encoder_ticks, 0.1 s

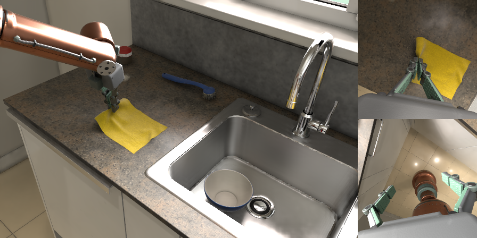R joints 107 40 -73 83 -72 97 -112, 510 14 1150, 0 0 -100, 0 -100 0, 138. L joints 12 114 -46 82 106 -52 38, 338 891 959, 5 28 -96, 81 -58 -13, 2. Torso joints 391. Camera 443 2 1580, 10 79 -61, 99 -9 4
3269,2499,1215,2992,1229,3155,769,138,2181,3350,1530,2981,3259,1457,2479,2,391

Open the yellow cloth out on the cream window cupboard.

3269,2499,1215,2992,1229,3155,769,138,2166,3341,1507,2961,3265,1487,2455,29,391
